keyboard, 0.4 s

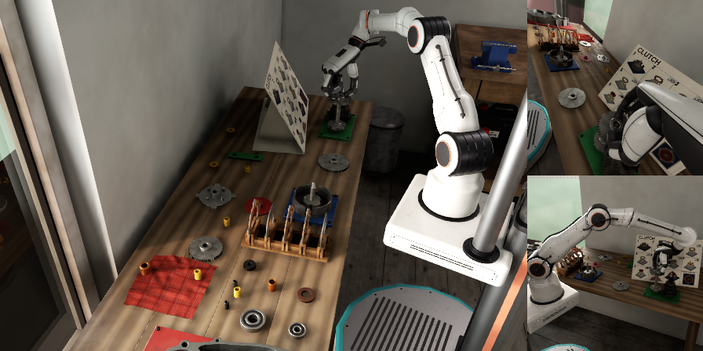R 294 861 1654, 9 98 -20, -94 1 -34, 13, tips 25 42 155, 25 90 157, 9 64 89, -14 61 79, -31 59 72. Base. Camera 1008, 1 59 81, 100 -1 0

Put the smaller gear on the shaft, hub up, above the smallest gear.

> f41 x13
